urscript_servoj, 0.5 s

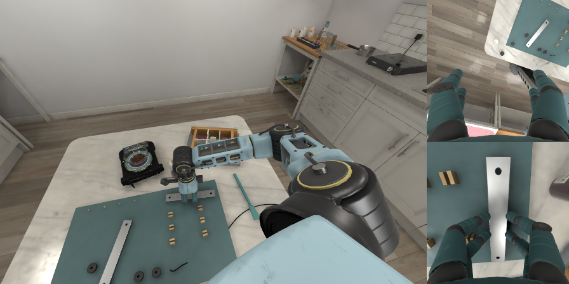R joints 45 52 -72 108 -121 80 -90, 408 -208 26, 0 0 -100, 81 -59 0, 24, tips 19 -19 130, 19 21 131, -19 20 131, -19 -20 131. L joints 169 69 -135 102 121 -115 109, 359 371 475, 0 0 -100, -19 -98 0, 112, tips 19 66 131, 19 -66 131, -19 -66 131, -19 66 131. Torso joints 811. Base. Head -43 46. Camera 112 -55 653, 51 -48 -71, -68 -73 0
servoj([0.7890, 0.9059, -1.2608, 1.8801, -2.1154, 1.4023, -1.5694]) # right
rq_move(201) # right
set_thumb([0.019, -0.019, 0.130]) # right
set_index([0.019, 0.021, 0.131]) # right
set_middle([-0.019, 0.020, 0.131]) # right
set_ring([-0.019, -0.020, 0.131]) # right
servoj([2.9566, 1.1981, -2.3519, 1.7881, 2.1049, -2.0143, 1.9048]) # left
rq_move(0) # left
set_thumb([0.019, 0.066, 0.131]) # left
set_index([0.019, -0.066, 0.131]) # left
set_middle([-0.019, -0.066, 0.131]) # left
set_ring([-0.019, 0.066, 0.131]) # left
set_torso([0.811])
set_base([0.000, 0.000, 0.0000])
set_head([-0.7501, 0.7945])

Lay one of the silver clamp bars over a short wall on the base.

servoj([0.9173, 1.0900, -1.0867, 2.0402, -1.8790, 1.5978, -1.4023]) # right
rq_move(235) # right
set_thumb([0.019, -0.001, 0.123]) # right
set_index([0.019, -0.008, 0.117]) # right
set_middle([-0.019, -0.008, 0.117]) # right
set_ring([-0.019, 0.007, 0.118]) # right
servoj([2.9570, 1.1982, -2.3517, 1.7891, 2.1054, -2.0144, 1.9059]) # left
set_base([0.000, 0.000, -0.0004])
